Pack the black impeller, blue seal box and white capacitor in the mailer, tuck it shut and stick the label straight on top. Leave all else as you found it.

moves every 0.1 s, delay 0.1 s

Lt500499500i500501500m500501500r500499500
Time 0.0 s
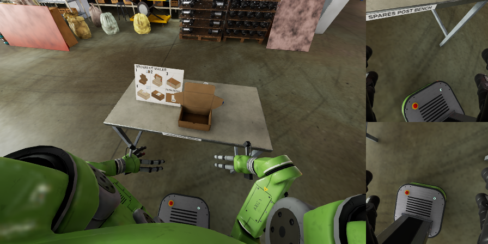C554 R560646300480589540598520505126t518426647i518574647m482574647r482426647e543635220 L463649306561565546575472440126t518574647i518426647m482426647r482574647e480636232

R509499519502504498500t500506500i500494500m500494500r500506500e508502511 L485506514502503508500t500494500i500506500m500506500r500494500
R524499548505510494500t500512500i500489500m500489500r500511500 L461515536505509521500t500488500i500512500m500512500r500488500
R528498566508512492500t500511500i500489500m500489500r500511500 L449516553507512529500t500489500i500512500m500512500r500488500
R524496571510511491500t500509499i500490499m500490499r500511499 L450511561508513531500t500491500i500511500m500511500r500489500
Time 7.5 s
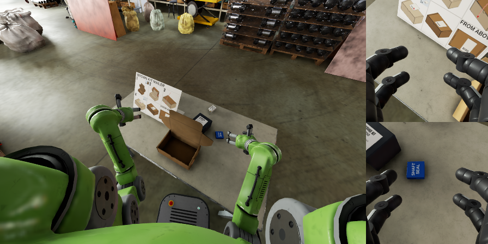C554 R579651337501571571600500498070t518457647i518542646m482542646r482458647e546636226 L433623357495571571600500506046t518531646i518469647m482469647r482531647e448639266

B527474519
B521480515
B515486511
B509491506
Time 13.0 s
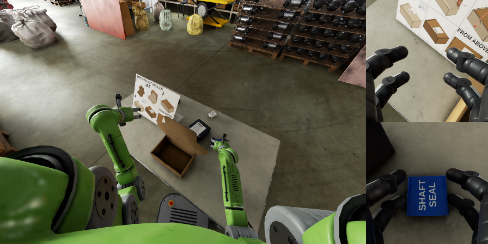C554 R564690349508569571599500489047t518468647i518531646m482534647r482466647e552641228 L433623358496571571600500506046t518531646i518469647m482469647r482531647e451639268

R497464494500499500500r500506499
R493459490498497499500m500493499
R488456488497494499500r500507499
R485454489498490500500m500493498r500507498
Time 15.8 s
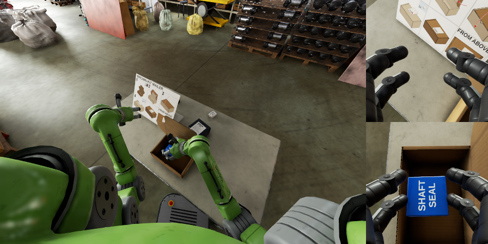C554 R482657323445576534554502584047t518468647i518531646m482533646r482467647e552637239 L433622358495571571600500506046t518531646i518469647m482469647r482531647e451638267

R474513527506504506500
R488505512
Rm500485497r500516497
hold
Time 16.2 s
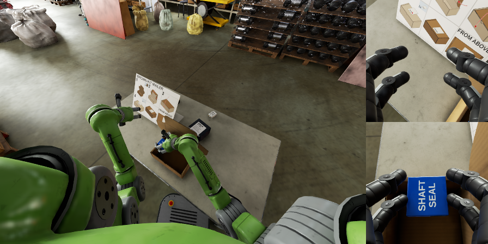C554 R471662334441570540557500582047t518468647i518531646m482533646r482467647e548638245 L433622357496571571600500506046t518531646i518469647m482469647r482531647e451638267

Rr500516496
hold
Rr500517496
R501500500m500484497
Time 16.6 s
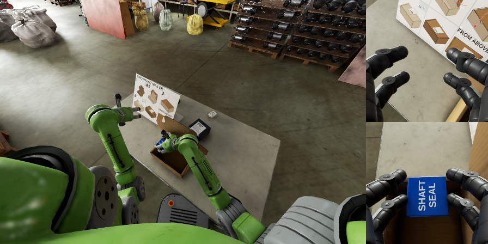C554 R471662334441569541557500582047t518468647i518531646m482533647r482467647e548639246 L433622358495571571600500506046t518531646i518469647m482469647r482531647e451638267

R501500500
hold
Rm500483497r500517496
hold
R501501499r500518496
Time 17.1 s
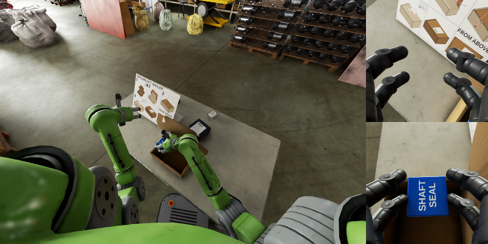C554 R471662334441569541557500582047t518468647i518531646m482533647r482467647e548639246 L433622358496571571600500506046t518531646i518469647m482469647r482531647e451638267

R503510496m500482496
R505521494
R504529495
R502532497 L501499499
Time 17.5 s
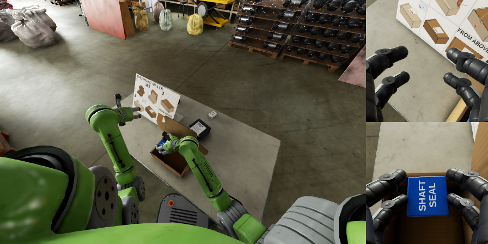C554 R472667333441570541557500582047t518468647i518531646m482533647r482467647e550639243 L433622358496571571600500506046t518531646i518469647m482469647r482531647e451638267

R501530498m500481496
R501527499r500519496
R500522499
R500519499
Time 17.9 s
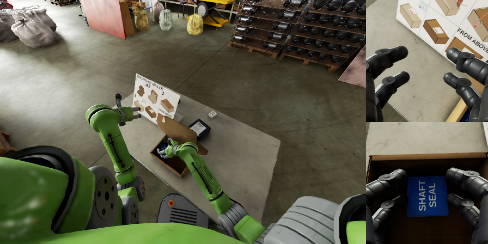C554 R473680333441570541557500582047t518468647i518531646m482533647r482467647e551641242 L433622358496571571600500506046t518531646i518469647m482469647r482531647e451638267

R501517499m500481495
R501515499t500497500i500503500m500483496r500516496
R501509499t500492500i500509500m500489497r500510497
Rt500490500i500510500m500493498r500507498
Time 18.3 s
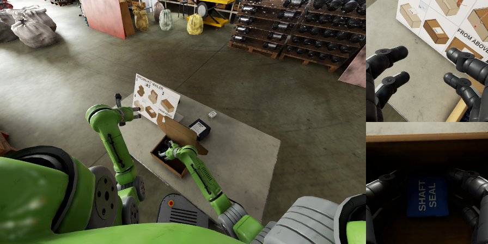C554 R473688333441570541557500582048t518468647i518531646m482533647r482467647e551642242 L433622358496571571600500506046t518531646i518469647m482469647r482531647e451638267

R501500499t500493500i500508500m500495498r500505498
Rm500496498r500504499
Rm500498499r500503499
Rm500499500r500501500
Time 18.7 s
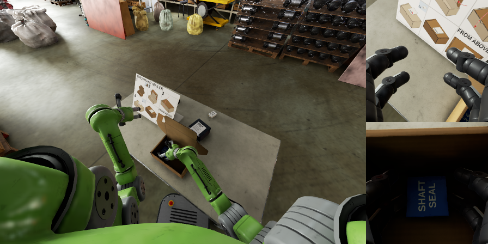C554 R473689333441569541557500582066t518459647i518541646m482533646r482466646e551642242 L433622358496571571600500506046t518531646i518469647m482469647r482531647e451638267

Rm500501500r500500499
Rm500502500r500499500
Rm500503500r500497500
Rm500504501r500496501
Rm500505501r500495501
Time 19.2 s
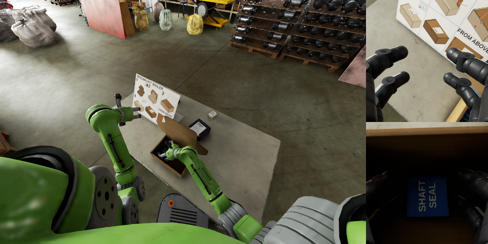C554 R473689333441569541557500582067t518458647i518541646m482536646r482464646e551642242 L433622358496571571600500506046t518531646i518469647m482469647r482531647e451638267

Rm500505501r500495501
hold
Rm500502500
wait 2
R498483501
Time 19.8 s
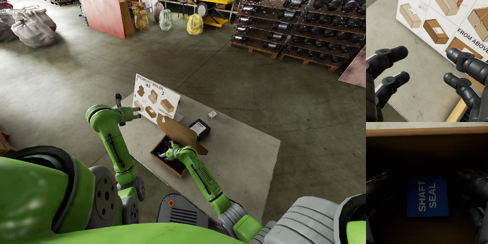C554 R473689333441569541557500582067t518458647i518541646m482542647r482459647e551642242 L433622358496571571600500506046t518531646i518469647m482469647r482531647e451638267

R496466503
R496456501
R497454496
R502454490498500499500
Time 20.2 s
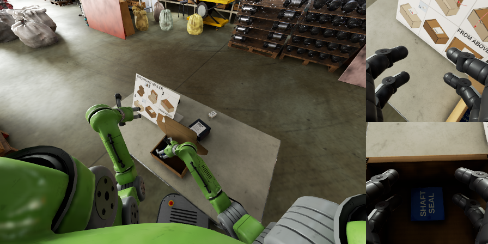C554 R471677333441569541557500582067t518458647i518541646m482542647r482459647e550640243 L433622358496571571600500506046t518531646i518469647m482469647r482531647e451638267

R510457483496499498500
R521463476495499497500
R529469469493499496500
R534471466492500495500e508494486
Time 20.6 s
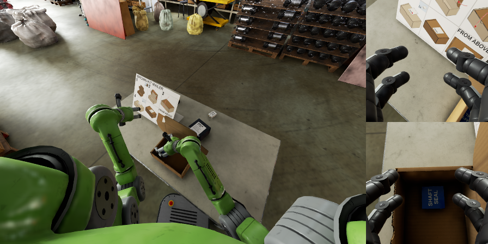C554 R476659327443573538557502582067t518458647i518541646m482542647r482459647e551637241 L433622358496571571600500506046t518531646i518469647m482469647r482531647e451638267

R535471468493500494500e507494488
R536472470494500494500
R538472472495500494500
R541473475495501494500
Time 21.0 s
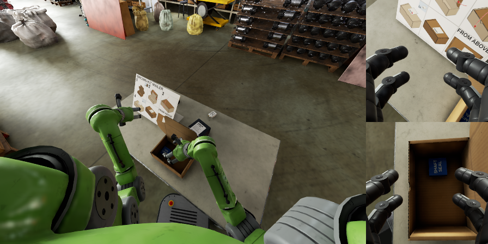C554 R491647313448580531557505582067t518458647i518541646m482542647r482458647e555635235 L433623358496571571600500506046t518531646i518469647m482469647r482531647e451638267

R543473479496501494500
R546475487497502494500
R547478496498503495500t500497500i500503500m500503500r500497500
R547482509500503496500t500493500i500507500m500507500r500493500e491486503
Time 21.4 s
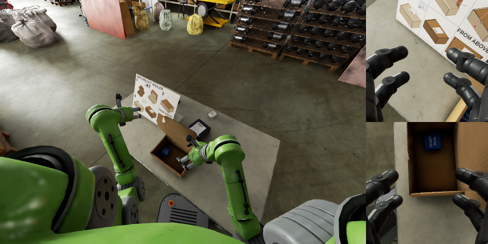C554 R510635305455585528559505580067t518458647i518541646m482542647r482458647e556627228 L433623358496571571600500506046t518531646i518469647m482469647r482531647e451638267

R546487521501503497500i500507500r500493500 Le499501502
R541493533502504499500
R536498540503504500500
R531502545504504500500
